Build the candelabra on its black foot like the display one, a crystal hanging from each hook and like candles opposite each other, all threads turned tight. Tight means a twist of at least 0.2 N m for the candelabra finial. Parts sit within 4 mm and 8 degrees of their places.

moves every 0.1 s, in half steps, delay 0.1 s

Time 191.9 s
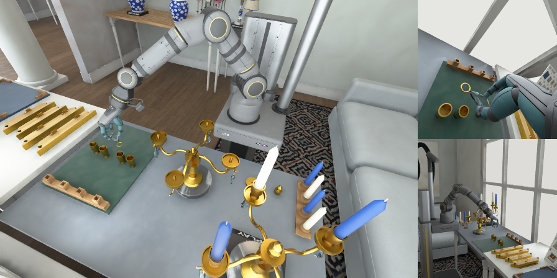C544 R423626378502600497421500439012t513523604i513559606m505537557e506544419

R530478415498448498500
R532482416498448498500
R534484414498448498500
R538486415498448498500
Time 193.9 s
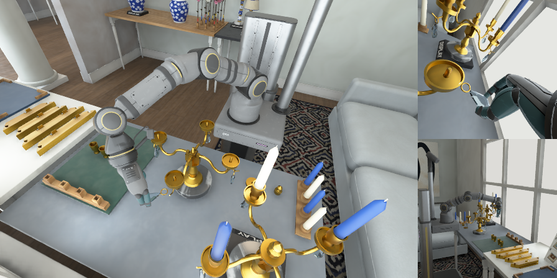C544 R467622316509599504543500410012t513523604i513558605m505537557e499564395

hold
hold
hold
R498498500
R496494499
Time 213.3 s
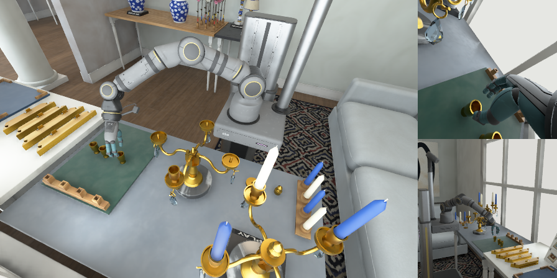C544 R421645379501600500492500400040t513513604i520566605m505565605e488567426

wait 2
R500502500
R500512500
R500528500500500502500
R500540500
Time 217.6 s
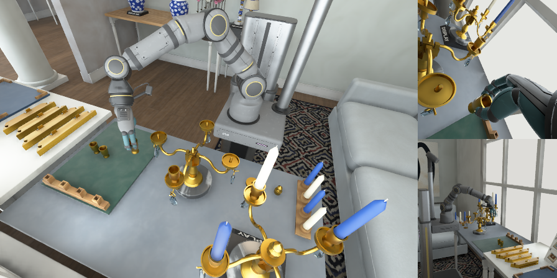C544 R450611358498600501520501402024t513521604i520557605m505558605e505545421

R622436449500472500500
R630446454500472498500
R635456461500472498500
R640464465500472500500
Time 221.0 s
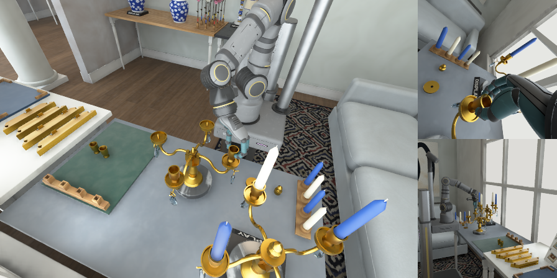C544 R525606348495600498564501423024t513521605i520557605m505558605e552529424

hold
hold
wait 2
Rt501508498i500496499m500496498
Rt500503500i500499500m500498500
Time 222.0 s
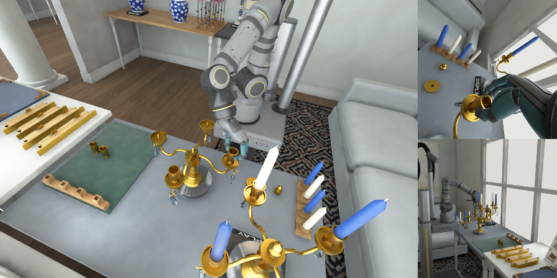C544 R525608348495600498564501423027t512519604i520559605m505559605e551529424

R496476497t500495500i500506500m500506500
R486452496500506500500t500495500i500505500
R455440490500518500500
R418442482500532498500
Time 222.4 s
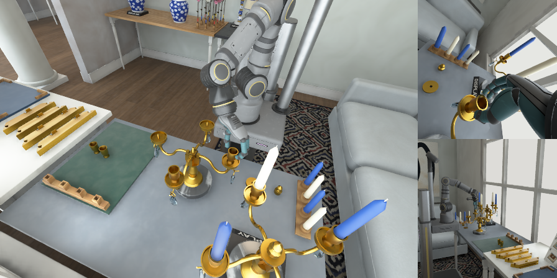C544 R524603348495600498562501422037t512515604i520564605m505565605e552529424

R386452476500544498500
R368462473500548498500
R362470476500550498500
R359476480500552498500
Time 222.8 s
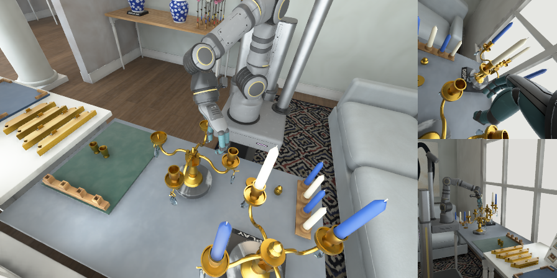C544 R508595344496600499544501410039t512514604i520565605m505565605e547529423

R357482486500552498500
R355486494500552500500
R354492502498552500500e428516496
R353498509498552500500
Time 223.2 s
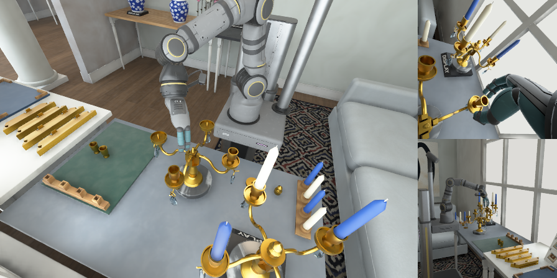C544 R485592342497600500517501402039t512514604i520565605m505565605e535530421

R352506519498550500500
R350512529498550500500
R353522538500546500500
R356532546500546500500
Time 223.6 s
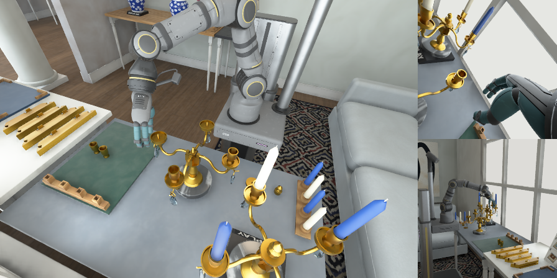C544 R462592345498600500490500401039t512514604i520565605m505565605e524534420

R363544555500542500500
R368552560500540500500
R377562567498536500500
R383570570500532500500
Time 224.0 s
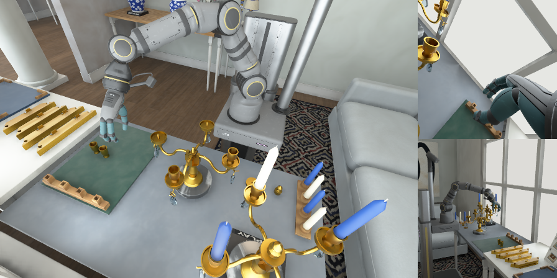C544 R441598353499600501467500405039t512514604i520565605m505565605e513539420

R390578575498530500500
R396584578500526500500
R404590579500524500500
R410596578500520500500
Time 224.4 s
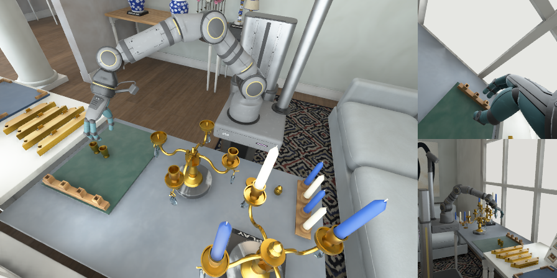C544 R423610365500600500453500412039t512514604i520565605m505565605e504546421

R414602577500518500500
R421608576500514500500
R429614571500510502500
R438618564500508502500
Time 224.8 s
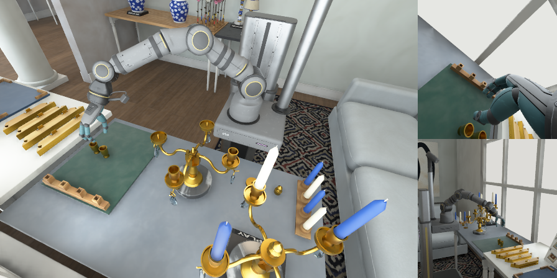C544 R410625377501600500445500417039t512514604i520565605m505565605e494556423

R455614548
R469602532
R486572516
R493540507
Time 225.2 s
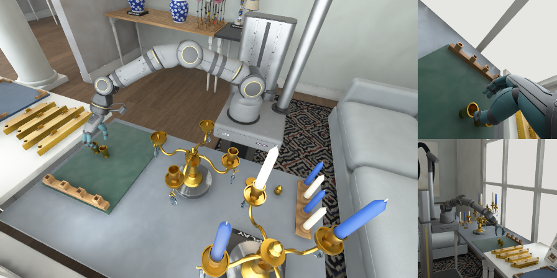C544 R402642385500600500443500418039t512514604i520565605m505565605e487569426

hold
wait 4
R502502498
hold
hold
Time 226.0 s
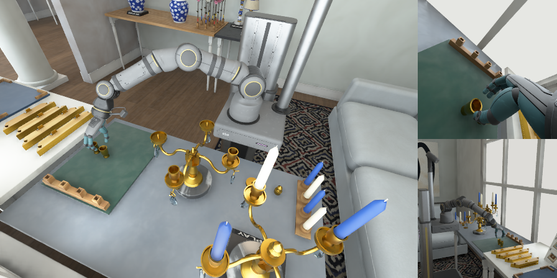C544 R402645385500600500443500418039t512514604i520565605m505565605e486572426

R502500498
hold
hold
hold
R500522500
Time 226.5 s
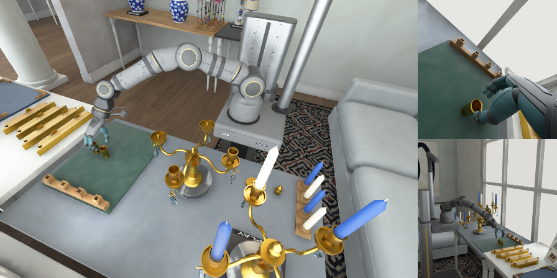C544 R402645385500600500443500418039t512514604i520565605m505565605e486572426

R500540502500500498500
R500550502
R500546500
R500530500
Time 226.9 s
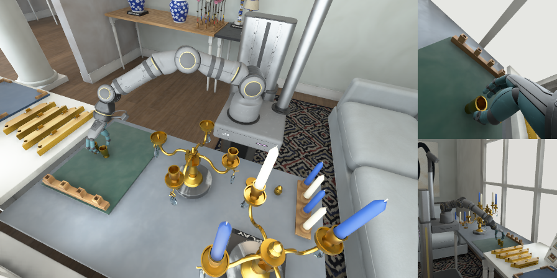C544 R402650386500600500443500418039t512514604i520565605m505565605e485574426

R502518498
hold
hold
hold
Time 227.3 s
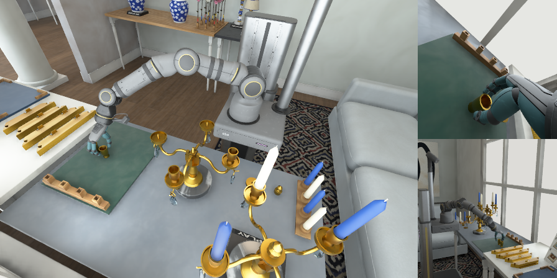C544 R402653386501600500443500418039t512514604i520565605m505565605e484577426

hold
Rt501506500i500496500m500495500
hold
Rt500506500i500496500m500495500
Rt500504500i500496500m500495500
Rt500504500i500496500m500495500
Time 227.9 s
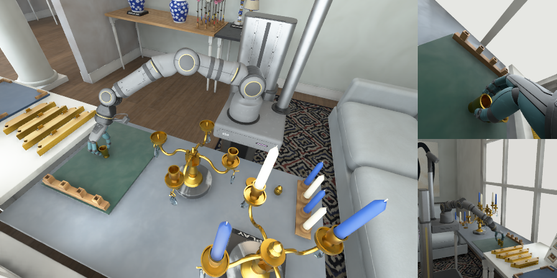C544 R402653386500600500443500418029t513519604i520561605m505561605e484576426

Rt500499500i500496500m500495500
Ri500496500m500500499
Rt500504499i500499500m500498499
Rt501510498m500497499
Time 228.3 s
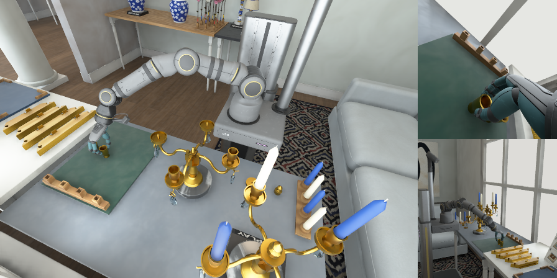C544 R402653386500600500443500418026t513518605i520557605m505557606e484576426

Rt501512497i500499499m500495498
Rt501509498m500496499
Ri499496499m500495498
R500490498t500507499
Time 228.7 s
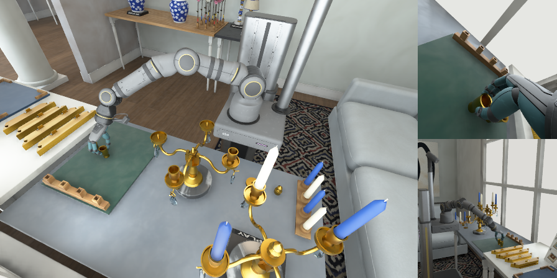C544 R402653386501600500443500418024t513522604i520558605m505558605e484576426

R504468499
R513438496t500508499
R529408492t500509498m500495499
R546390488
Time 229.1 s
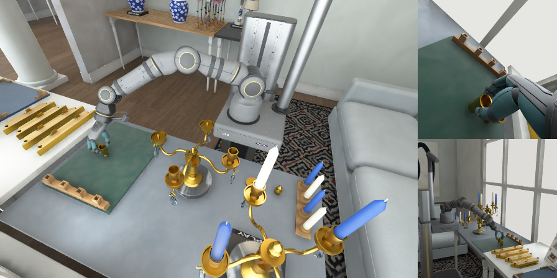C544 R403649385500600500442500418024t513521605i520558605m505557605e485574427

R561378484t500510497
R571376482500500498500t500511497i500496499m500494498
R580376479
R588382476
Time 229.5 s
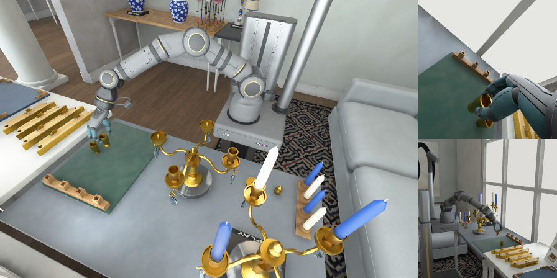C544 R411631383500600500442500418023t513522604i520558605m505557605e493557428

R596390475498500498500t500510498
R605402472
R615414470499500496500
R624428467
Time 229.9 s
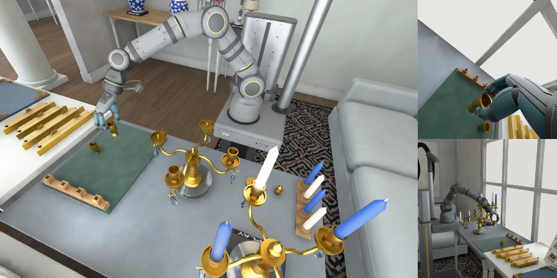C544 R425613380501600499442500418023t513521604i520558605m505557605e507542427

R630438466
R632446466
R634454465500500498500
R622472469
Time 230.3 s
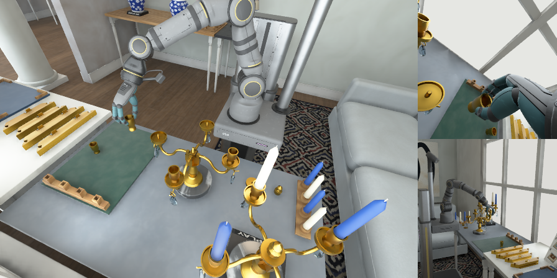C544 R445602375502600499442500418023t513521604i520558605m505557605e526532426

R603496472
R571514482
R540516490
hold
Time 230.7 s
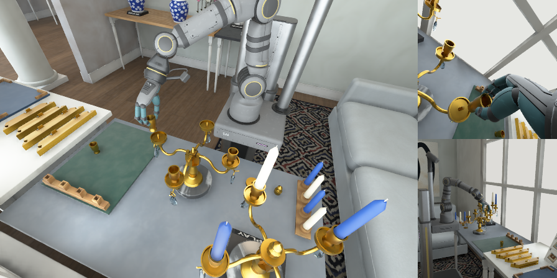C544 R462599371502600499442500418023t513521604i520558605m505557605e541529425

R505506497500500498500
hold
R498502500
R498502500
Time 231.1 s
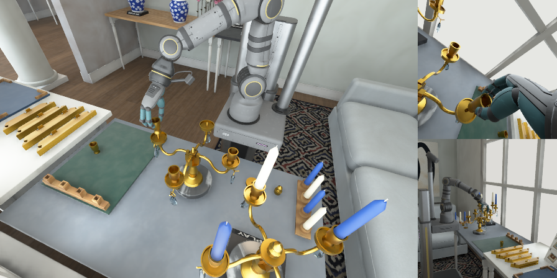C544 R465600370503600499442501418023t513521604i520558605m505557605e543529425

R498506502500500502500
R500514502499500504500
R500520502
R500522500
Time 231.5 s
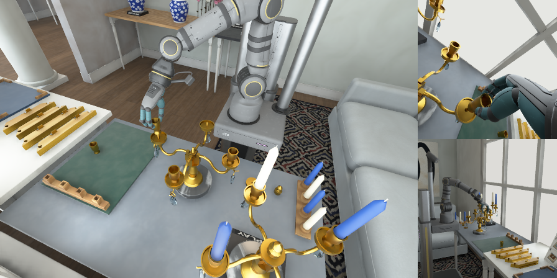C544 R464601370502600499442500418023t513521604i520558605m505557605e543529425

R500526500
R500528500
R500530500
R500528498
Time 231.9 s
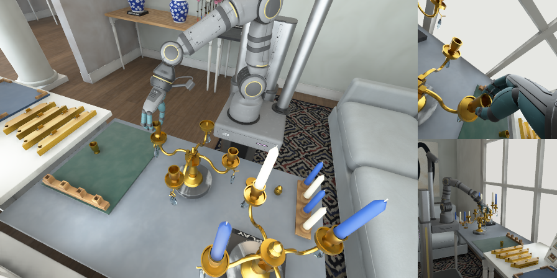C544 R464605370501600499442500418023t513521604i520558605m505557605e542529425

R500522498
hold
hold
hold
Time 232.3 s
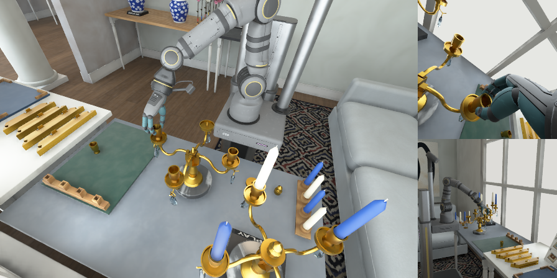C544 R465607370501600499442500418023t513521604i520558605m505557605e541529425

hold
hold
hold
R498504500
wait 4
Rt500505499i499498500m500496499
Rt501500500i500500501m500499500
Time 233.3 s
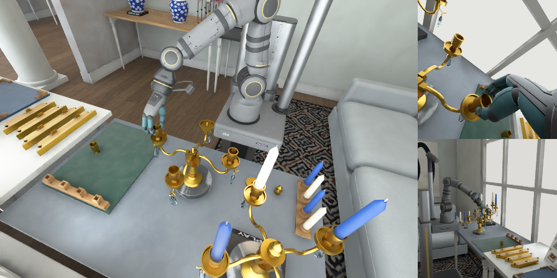C544 R464608370501600499442500418023t513521604i520558605m505557605e540529425

R498502500500502500500t500499500i500501500m500501500
Rt500499500i500502500m500502500
Rt500498500i500503500m500503500
R498500500t500497500i500503500m500503500
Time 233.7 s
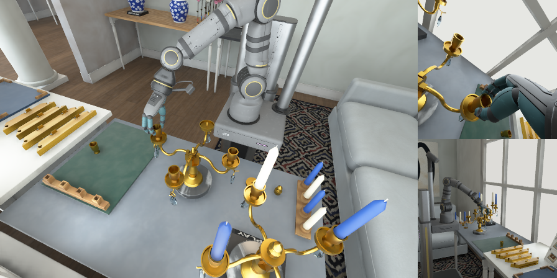C544 R464608370501600499442500419027t513520605i520559605m505559606e540529425

R498478500t500494500i500505500m500506500
R490458501500502500500
R458458510500512500500
R422478521500522500500
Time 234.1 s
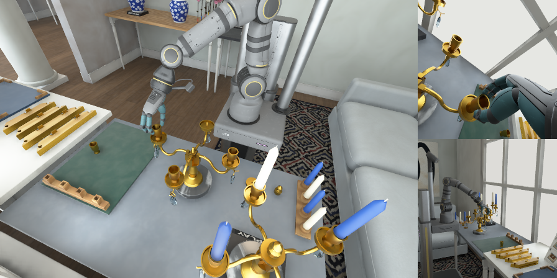C544 R464605370501600499441500419037t513515605i520564606m505564606e541529425

R389506531500534500500i500501500
R370524536500540500500
R365532537500546502500
R365536537500548502500e407530499
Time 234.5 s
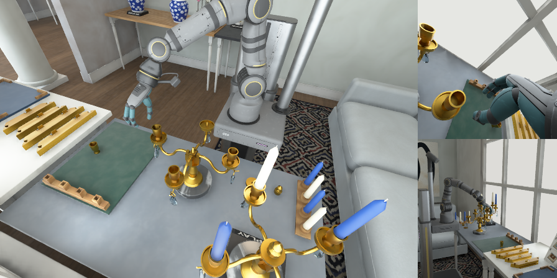C544 R450603374501600499430500428039t513513605i520565605m505565606e533530425

R370542536502548502500
R372546534502548502500
R378554533502548502500
R383560530502550502500
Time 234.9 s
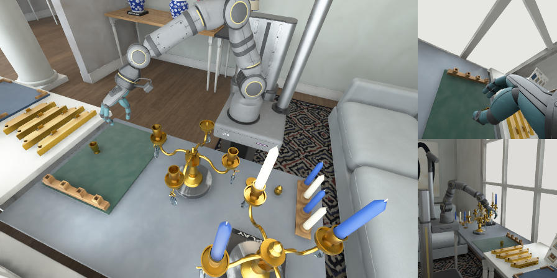C544 R429608380501600499414500448040t513513605i520565605m505565606e518536424

R389572529500550502500
R393580527502550502500
R397592526502548502500
R401600526502548502500
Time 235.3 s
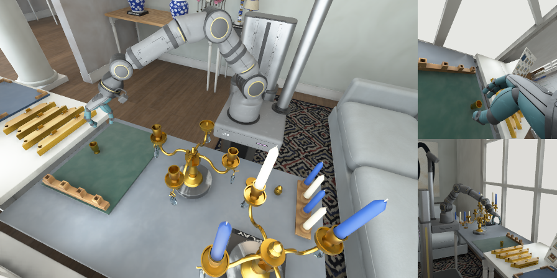C544 R411618385501600499404500473040t513513605i520565605m505565606e506545417

R408608523502546502500
R416612520502542502500
R435606515500534502500
R454594510500526502500
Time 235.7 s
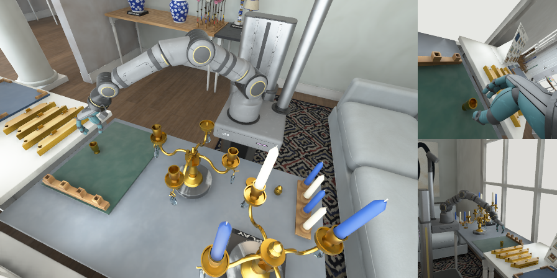C544 R396634389501600500400501498040t513513605i520565605m505566606e494561409

R475564505
R488536502
hold
hold
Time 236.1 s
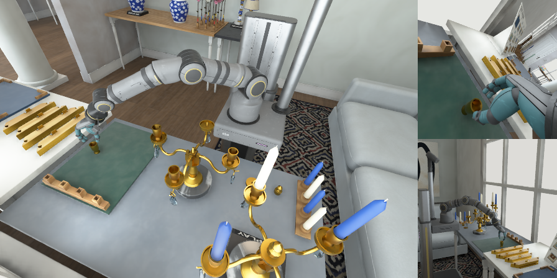C544 R391645391500600500400500509040t513513605i520565605m505566606e489573407

hold
R500502498
R500512498
R502530498502500498500
R502544498
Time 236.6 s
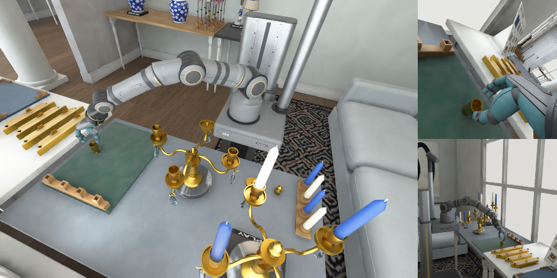C544 R390646391500600499400500509040t513513605i520565605m505566606e489574406

R502546498
R500538498
hold
R500512500
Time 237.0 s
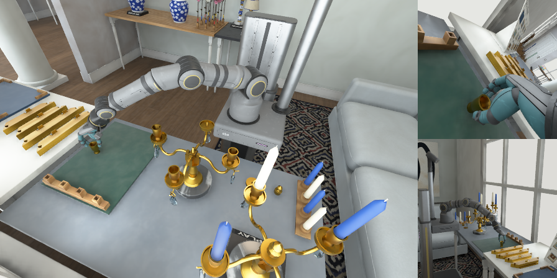C544 R391653391501600501400501509040t513513605i520565605m505566606e488577406

hold
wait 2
Rt500503500i500497500m500497500
Rt500505500i500495500m500494500
Rt500505500i500495500
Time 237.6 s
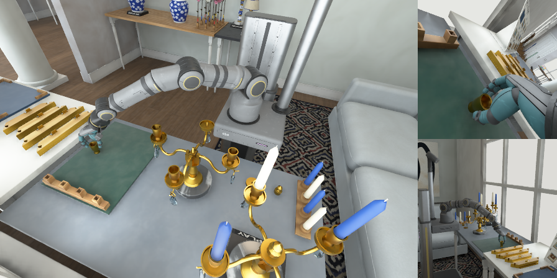C544 R391653391500600500400500509039t513514605i520565605m505565606e488578406

Rt500505500i500494500m500494500
Rt500504500i500494500m500494500
Rt500504500i500494500m500494500
Rt499500500m500499500
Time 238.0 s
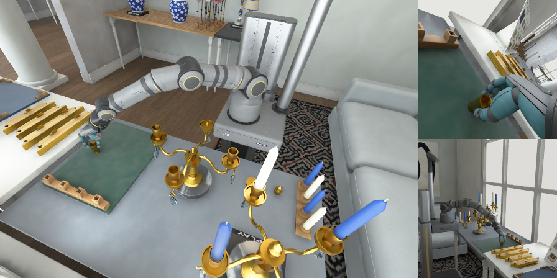C544 R391653391500600500400500509026t513519605i520558606m505558606e488578406

Rt500505499i499498499m500498499
Rt500510498i499497499m500496498
Rt501513497i499496499m500495498
Rm500495498
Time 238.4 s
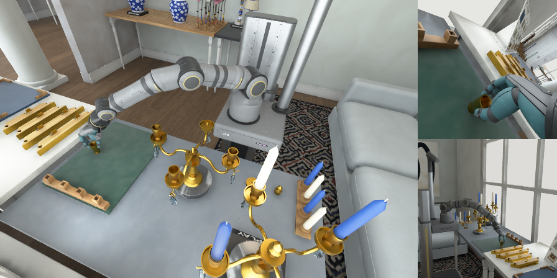C544 R391653391500600500400500509025t513519605i520556606m505557606e488578406

Rt501512497i499494498m500493497
R500498498
R504480499500502500500m500493498
R512456500500506500500
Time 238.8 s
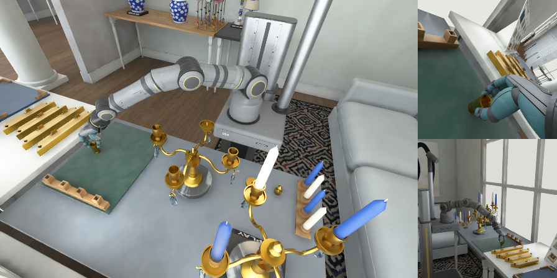C544 R391653391501600500400500509023t513520604i520556605m505556605e488578406

R533430499500512500500
R557414498500518500500
R579404499500522500500
R593400499500528500500
